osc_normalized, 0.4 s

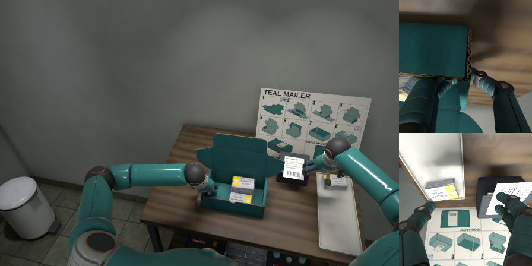R 651 -301 914, 41 0 -91, -2 100 0, 103, tips 0 -61 145, 12 59 147, -12 59 147. L 540 114 834, 45 -3 -89, 0 100 -3, 4, tips 0 10 145, 12 -10 146, -12 -10 146. Base. Camera -189 -107 1791, 72 23 -65, 26 -96 -6

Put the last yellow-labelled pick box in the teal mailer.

[0.107, -0.391, -0.181, 0.004, 0.000, 0.218, -0.64, 0.000, 0.000, 0.000, 0.000, 0.000, 0.000, 0.000, 0.000, 0.000, 0.000, 0.000, 0.000, 0.000, 0.000, 0.000, 1.00, 0.000, 0.000, 0.000, 0.000, 0.000, 0.000, 0.000, 0.000, 0.000, 0.000, 0.000, 0.000]
